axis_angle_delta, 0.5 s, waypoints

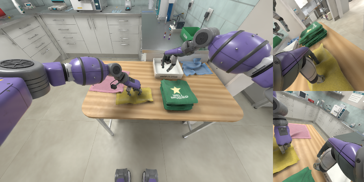R 603 -174 970, -7 11 -99, 82 58 0, 12, tips 15 28 124, 15 65 125, 6 44 74, -10 40 66. L 521 13 820, 0 0 -100, -8 100 0, 28, tips 15 -17 124, 16 -77 125, 6 -43 69, -10 -40 61. Base. Head 0 52. Camera 161 0 1308, 62 0 -78, 0 -100 0

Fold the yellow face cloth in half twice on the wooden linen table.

right position: 0.0 0.0 0.0; gripper: 1.2; thumb: 0.0 0.0 0.0; index: 0.0 0.0 0.0; middle: 0.0 0.0 0.0; ring: 0.0 0.0 0.0
left position: 0.0 0.0 -0.3; rotation: 0.72 0.68 0.11 0.1; gripper: 2.5; thumb: 0.0 -0.1 0.1; index: 0.0 0.1 0.0; middle: 0.0 0.0 0.3; ring: 0.0 0.0 0.2
base: 0.0 0.0 0.0
